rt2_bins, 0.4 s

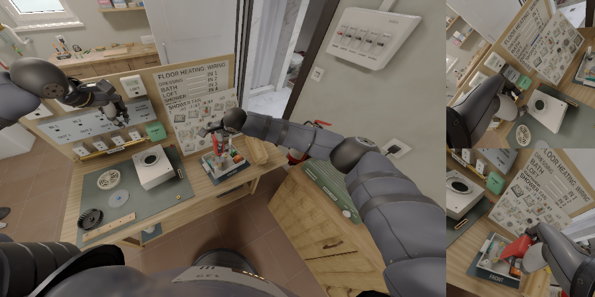R 558 93 237, 1 -1 -100, 82 57 0, 36, tips 21 22 124, 20 72 126, 3 72 125, -12 62 120, -28 67 109. L 468 399 388, 0 0 -100, -99 -13 0, 6, tips 15 -32 124, 16 -62 126, 7 -44 74, -10 -40 66, -22 -39 59. Base. Head 8 50. Camera 125 10 717, 64 9 -77, 14 -99 0

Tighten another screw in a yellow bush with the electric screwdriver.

0 128 128 136 127 129 129 200 126 128 128 128 128 128 128 128 128 128 128 128 128 128 128 128 128 128 128 128 128 238 128 128 128 128 128 128 128 128 128 128 128 128 128 128 128 128 128 128 128 128
